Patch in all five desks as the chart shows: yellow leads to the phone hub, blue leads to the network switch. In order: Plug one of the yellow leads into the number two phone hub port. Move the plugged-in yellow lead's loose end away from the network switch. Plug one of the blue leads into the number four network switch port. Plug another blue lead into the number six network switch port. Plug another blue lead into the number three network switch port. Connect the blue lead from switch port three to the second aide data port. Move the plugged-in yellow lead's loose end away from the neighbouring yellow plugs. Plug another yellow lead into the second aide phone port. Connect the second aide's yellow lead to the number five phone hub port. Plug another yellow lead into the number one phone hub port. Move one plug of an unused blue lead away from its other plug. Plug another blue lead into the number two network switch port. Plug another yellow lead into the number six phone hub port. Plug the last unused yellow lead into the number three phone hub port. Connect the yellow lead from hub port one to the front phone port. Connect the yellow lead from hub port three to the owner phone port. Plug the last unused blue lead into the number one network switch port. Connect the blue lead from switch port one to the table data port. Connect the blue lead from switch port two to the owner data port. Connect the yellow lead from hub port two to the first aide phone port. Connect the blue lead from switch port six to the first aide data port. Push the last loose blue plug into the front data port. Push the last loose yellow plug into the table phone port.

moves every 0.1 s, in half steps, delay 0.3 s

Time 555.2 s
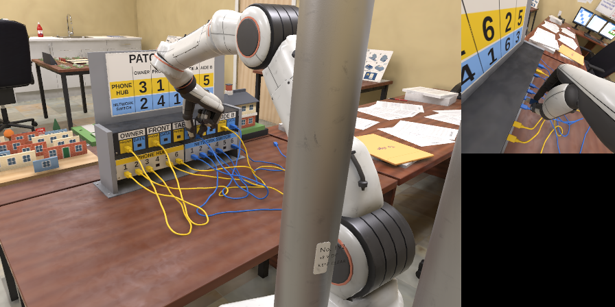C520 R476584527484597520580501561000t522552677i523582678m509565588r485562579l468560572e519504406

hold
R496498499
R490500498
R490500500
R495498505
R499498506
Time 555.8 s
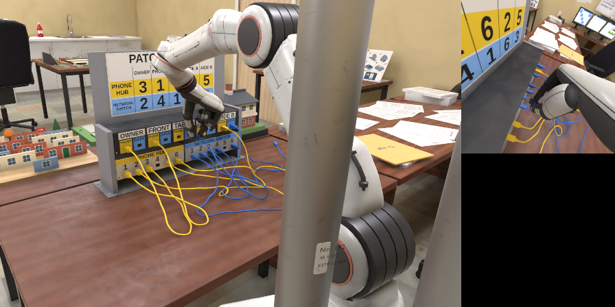C520 R475584526484597520580501561000t522552677i523582678m509565588r485562579l468560572e519505406

R499498504
R500498502
hold
R500498500
hold
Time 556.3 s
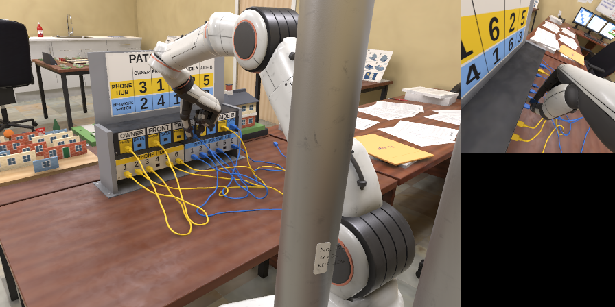C520 R473585528484597519580501560000t522552677i523582678m509565588r485562579l469560572e518506407

hold
R500496502500504502500t501514496i502486496m500499501r500500501
R497496503500506502500t501515495i502485495
R495498505500506500500t501516495i502483495
R495500505502506500500t502519494i503480493
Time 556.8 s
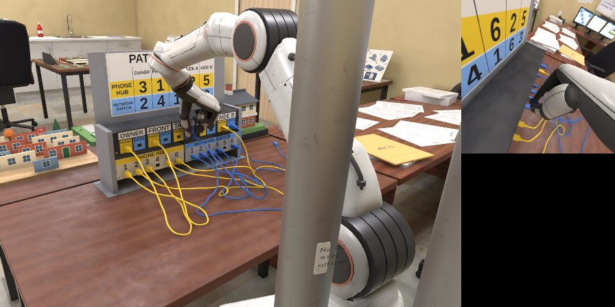C520 R473585528484597519580501560000t522552677i523582678m509565588r485562579l468560572e517507408

R500500502507504506500t503522492i504477491r500500499
R503500497512500511500t504525491i505474490
R503498497510500509500t505527490i505472489
Rt505530488i505469487
Ri505469487
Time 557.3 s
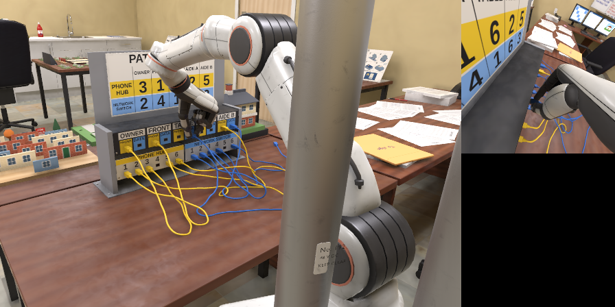C520 R472585529481595524583502556000t520553677i523582678m509564589r486562579l469560572e517506407

hold
R496496499t504528489
hold
hold
R503498497t506525491i505473490
